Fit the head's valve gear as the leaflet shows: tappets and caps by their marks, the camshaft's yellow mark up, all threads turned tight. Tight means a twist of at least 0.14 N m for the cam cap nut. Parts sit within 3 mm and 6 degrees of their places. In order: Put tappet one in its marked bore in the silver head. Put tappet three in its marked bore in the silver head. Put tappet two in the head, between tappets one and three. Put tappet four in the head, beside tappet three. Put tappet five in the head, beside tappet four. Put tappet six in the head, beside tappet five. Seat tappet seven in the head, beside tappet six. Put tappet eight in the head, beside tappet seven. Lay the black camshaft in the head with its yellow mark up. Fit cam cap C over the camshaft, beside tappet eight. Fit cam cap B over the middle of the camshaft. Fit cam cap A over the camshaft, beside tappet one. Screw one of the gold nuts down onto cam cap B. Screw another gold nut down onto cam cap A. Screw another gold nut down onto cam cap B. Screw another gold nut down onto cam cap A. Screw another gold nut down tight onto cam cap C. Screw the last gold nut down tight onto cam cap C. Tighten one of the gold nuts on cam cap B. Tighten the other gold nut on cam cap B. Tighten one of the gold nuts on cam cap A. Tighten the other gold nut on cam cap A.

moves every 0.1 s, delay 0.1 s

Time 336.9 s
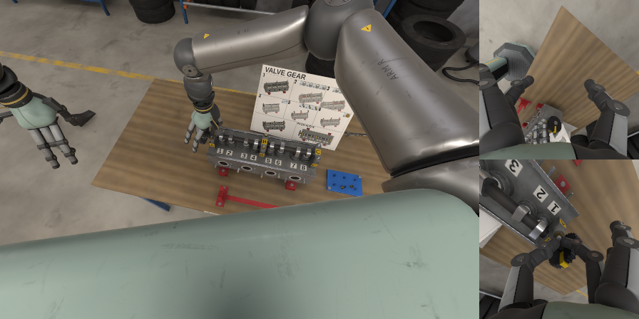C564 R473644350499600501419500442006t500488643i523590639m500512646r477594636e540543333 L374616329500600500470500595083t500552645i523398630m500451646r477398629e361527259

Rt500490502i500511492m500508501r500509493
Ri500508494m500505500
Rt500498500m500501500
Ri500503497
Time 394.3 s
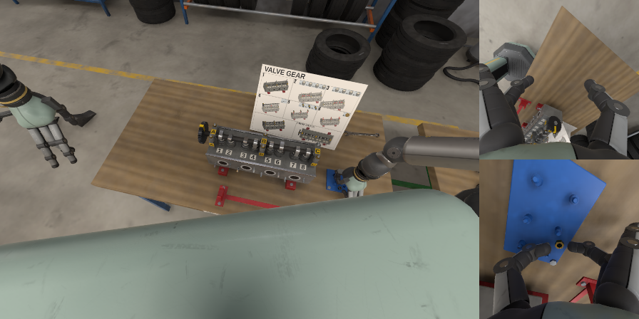C564 R609691313500600499528499404023t500479629i523601631m500520630r477603629e638559279 L373615329500600500470500595083t500552645i523398630m500451646r477398629e360527260

hold
Rt500502500i500502498m500498500
Rt500505500m500495500
hold
Rt500504500m500495500
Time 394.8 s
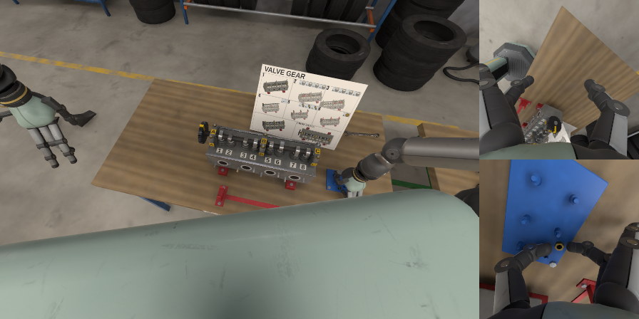C564 R609692313500600499528499404018t500481629i523600631m500517630r477603629e638559280 L373615329500600500470500595083t500552645i523398630m500451646r477398629e360527260

Rt500503500m500495500
Rt500503500m500495500
Rt500503500m500496500
Rt500501500m500499500
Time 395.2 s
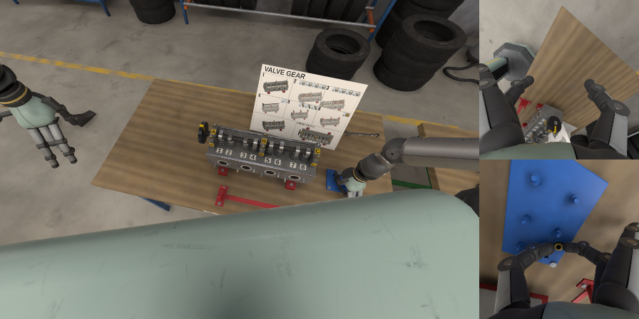C564 R609691313500600499528499404009t500485629i523600632m500512631r477603629e638559280 L373615329500600500470500595083t500552645i523398630m500451646r477398629e360527260

Rt500500498i500502498m500497498r500499501
Rt500502498i500499501m500495497r500495504
Ri500497503r500494505
Rt500503499i500496503m500495498r500494505
Ri500495504m500494497r500494505
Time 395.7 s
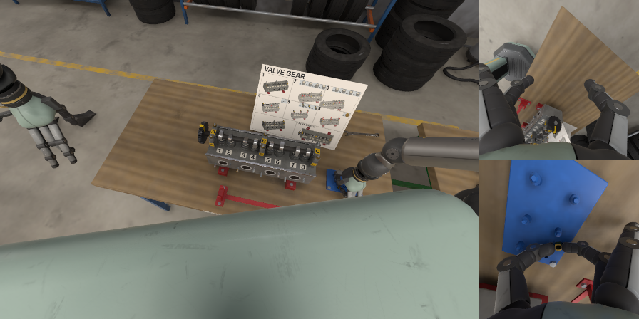C564 R609691313500600499528499404009t500485629i523598634m500511630r477598633e638559280 L373615329500600500470500595083t500552645i523398630m500451646r477398629e360527260

Rt500504498i500494504r500494505
R500500499i500493505r500493505
Rr500494504
R500498499i500494504
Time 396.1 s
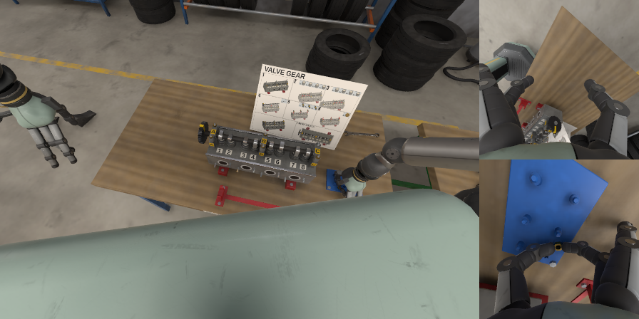C564 R609691313500600499528499404009t500485629i523591639m500511630r477591638e638559280 L373615329500600500470500595083t500552645i523398630m500451646r477398629e360527260

R500496499r500496503
R500494499r500495503
R500492499r500496502
R500485500r500500499
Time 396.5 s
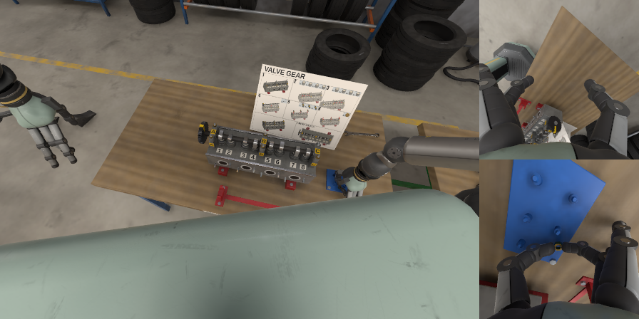C564 R609689313500600499528499404009t500485629i523586642m500511630r477585642e639558278 L373615329500600500470500595083t500552645i523398630m500451646r477398629e360527260

R499477500r500499500
R494467504501500501500i500499500r500497502
R491461506501498500500r500494503
R490465508501487500500
